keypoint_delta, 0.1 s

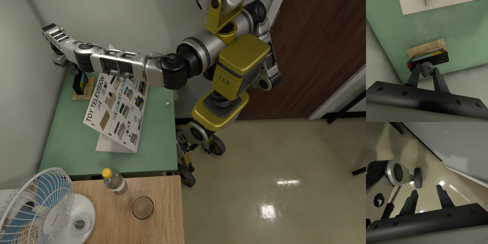R 306 1102 859, 0 100 0, 55 0 83, 48. L -508 776 745, 1 100 0, -43 0 -90, 31. Base. Camera 1677, 3 86 51, 100 -4 0

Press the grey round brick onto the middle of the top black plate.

L500510500504500509496500491 B500500500
